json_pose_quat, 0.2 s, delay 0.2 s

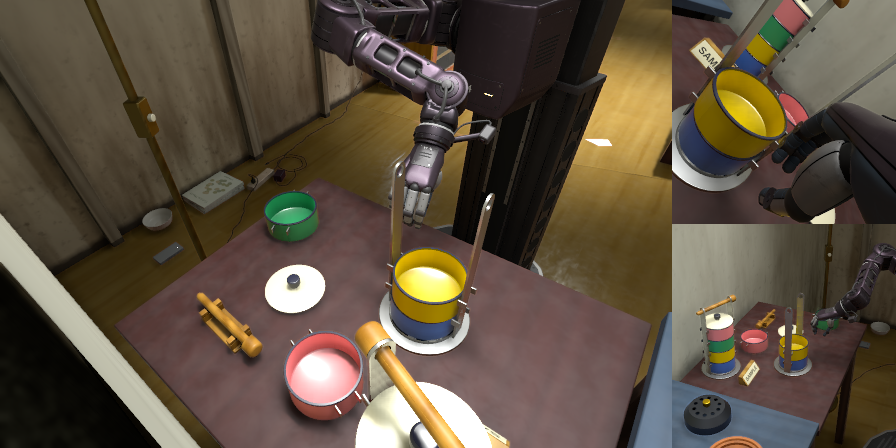R 450 165 131, 18 6 -98, 88 44 19, 22, tips 12 22 105, 18 57 106, 4 56 106, -11 57 102, -23 58 91. Base. Camera 823 502 564, -39 -63 -67, -81 58 -7
{"arm": {"position": [0.450, 0.165, 0.131], "rotation": [0.061, 0.523, 0.847, 0.073], "gripper": 0.022, "thumb": [0.012, 0.022, 0.105], "index": [0.018, 0.057, 0.106], "middle": [0.004, 0.056, 0.106], "ring": [-0.011, 0.057, 0.102], "little": [-0.023, 0.058, 0.091]}, "base": [0.000, 0.000, 0.000]}

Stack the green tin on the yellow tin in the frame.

{"arm": {"position": [0.488, 0.069, 0.112], "rotation": [0.080, 0.645, 0.757, 0.068], "gripper": 0.023, "middle": [0.004, 0.057, 0.106], "ring": [-0.011, 0.058, 0.102], "little": [-0.024, 0.059, 0.091]}}
